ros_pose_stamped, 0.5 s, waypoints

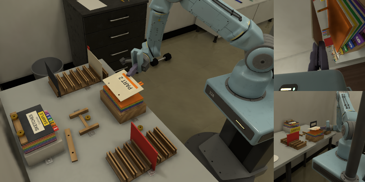R 506 -208 888, 80 59 -12, -14 -2 -99, 1. Base. Camera 806 508 1507, -32 -67 -67, -92 39 5
pose: {position: {x: 0.5060, y: -0.2075, z: 0.8884}, orientation: {x: -0.657, y: 0.359, z: -0.277, w: 0.602}}
gripper: {position: 0.0007}
base: {forward: 0.0000, left: 0.0000, turn_left: 0.000}

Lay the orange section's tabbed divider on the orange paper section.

pose: {position: {x: 0.5061, y: -0.2074, z: 0.8816}, orientation: {x: -0.662, y: 0.352, z: -0.278, w: 0.600}}
gripper: {position: 0.0000}
base: {forward: 0.0001, left: 0.0000, turn_left: 0.000}
